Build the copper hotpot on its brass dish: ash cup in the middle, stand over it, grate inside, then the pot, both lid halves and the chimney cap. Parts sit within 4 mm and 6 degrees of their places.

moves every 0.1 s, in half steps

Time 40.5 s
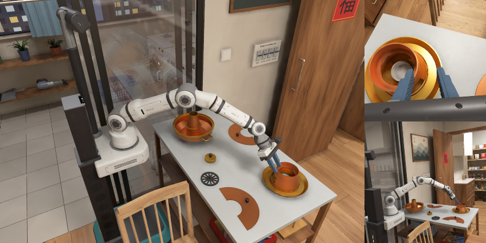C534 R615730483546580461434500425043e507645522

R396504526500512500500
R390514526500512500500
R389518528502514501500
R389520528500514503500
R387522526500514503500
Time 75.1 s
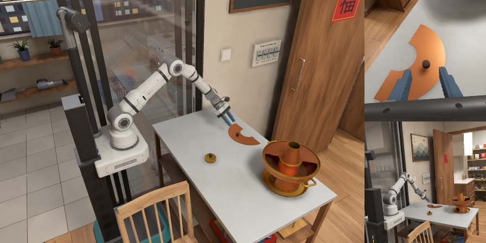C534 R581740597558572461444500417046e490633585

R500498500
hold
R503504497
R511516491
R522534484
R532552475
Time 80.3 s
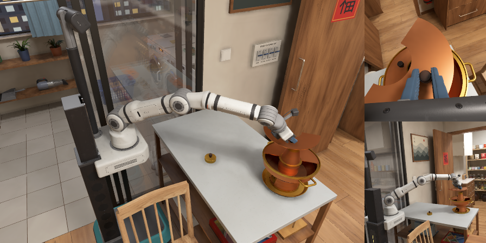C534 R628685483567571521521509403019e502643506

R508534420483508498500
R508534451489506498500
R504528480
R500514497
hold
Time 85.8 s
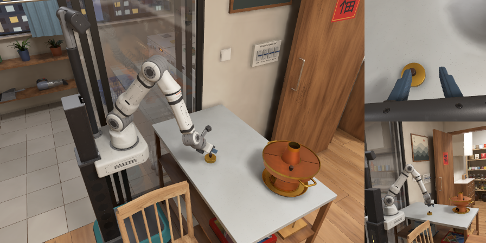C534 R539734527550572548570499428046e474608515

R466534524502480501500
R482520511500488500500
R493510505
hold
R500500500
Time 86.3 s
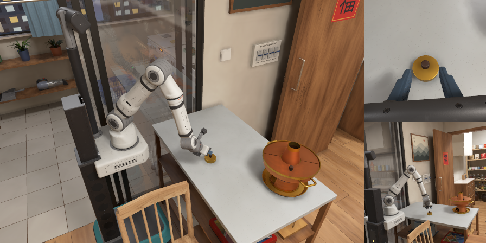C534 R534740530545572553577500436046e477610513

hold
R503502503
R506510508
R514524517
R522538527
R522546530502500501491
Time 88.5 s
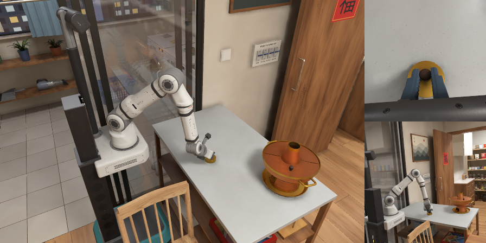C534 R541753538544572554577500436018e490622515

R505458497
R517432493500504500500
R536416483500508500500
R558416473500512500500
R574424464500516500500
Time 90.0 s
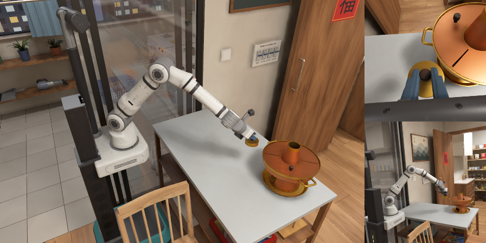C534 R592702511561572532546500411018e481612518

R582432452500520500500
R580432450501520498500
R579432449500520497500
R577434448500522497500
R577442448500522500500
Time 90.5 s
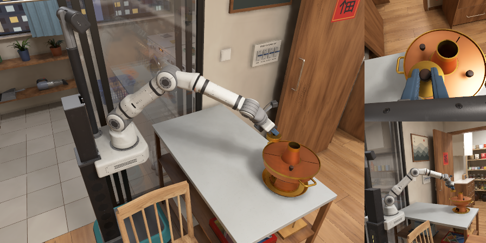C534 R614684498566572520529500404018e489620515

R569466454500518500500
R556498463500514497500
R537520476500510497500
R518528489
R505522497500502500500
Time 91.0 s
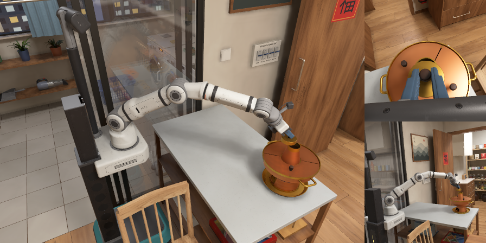C534 R626684489568572513518500402018e498634512

R500510500
hold
hold
R509500502
R520502504
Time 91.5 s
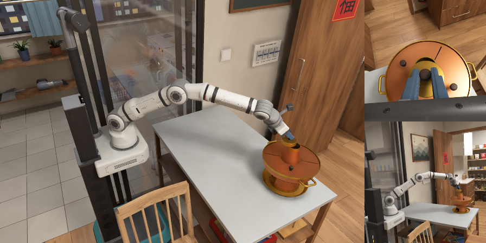C534 R627685489568572513518500402018e499635512

R536506507
R543508508
R533516508
R519522506
R507522501
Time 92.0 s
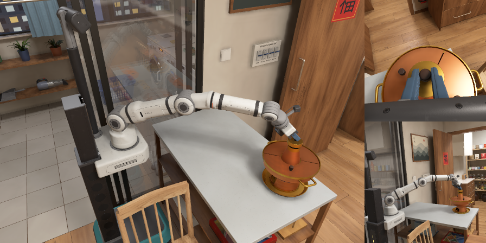C534 R635689491568572513518500402018e506649512

R503522500
R500524500
R499522502
R498518499
R498514499
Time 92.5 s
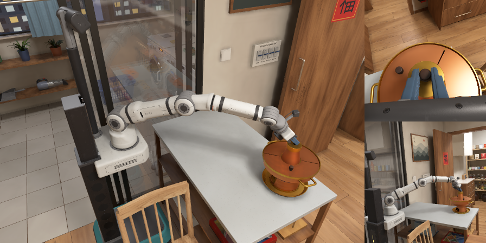C534 R635695491568572513518500402018e507650512

R500508500
hold
R500504500
hold
R500504500500500500516
hold
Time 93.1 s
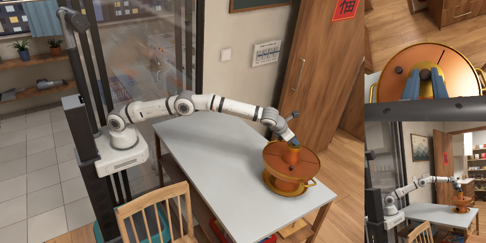C534 R635696491569572512518500402018e507649512

hold
R500504500
hold
hold
R500498500
R500490500
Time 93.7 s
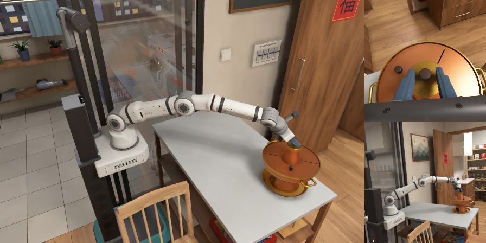C534 R635696491568572512518500402034e507649512

R497478500500500500540
R486460498500500500540
R471446494500500500540
R453434491500500500540
R441430489500500500540
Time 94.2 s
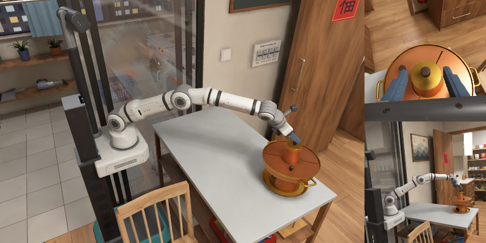C534 R630685490568572512518500402064e501639512

R440436490500500500540
R448446492502500501537
R466462494
R480476496
R490490499
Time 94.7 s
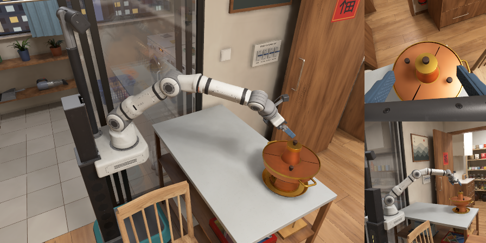C534 R619673488568572513518500402109e491624513

hold
hold
hold
hold
hold
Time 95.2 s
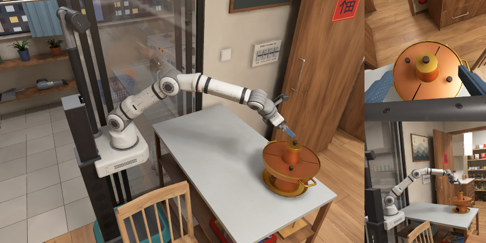C534 R618672488568572513518501402110e491624513

hold
hold
hold
hold
hold
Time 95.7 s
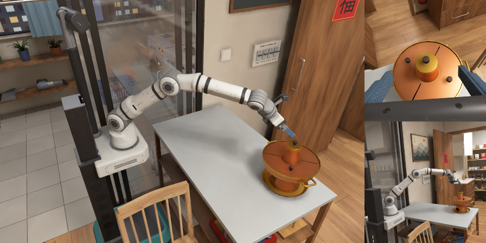C534 R618672488568572513518501402110e491624513

done
